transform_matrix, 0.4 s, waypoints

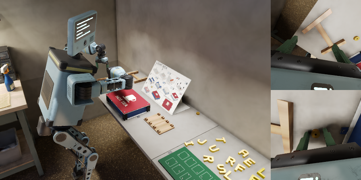R 405 100 875, 0 0 -100, 25 -97 0, 43. L 413 320 1006, 0 0 -100, 48 -88 0, 108. Base. Camera -266 -1352 1842, 46 73 -51, 85 -53 1
right matrix: 0.967 0.254 -0.004 0.405 0.254 -0.967 0.002 0.100 -0.003 -0.003 -1.000 0.875; gripper: 0.043
left matrix: 0.878 0.479 0.004 0.413 0.479 -0.878 0.004 0.320 0.005 -0.002 -1.000 1.006; gripper: 0.108
base: 0.000 0.000 0.000

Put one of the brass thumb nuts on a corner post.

right matrix: 0.967 0.254 -0.004 0.405 0.254 -0.967 0.003 0.100 -0.003 -0.004 -1.000 0.874; gripper: 0.003
left matrix: 0.878 0.479 0.004 0.413 0.479 -0.878 0.004 0.320 0.005 -0.001 -1.000 1.006
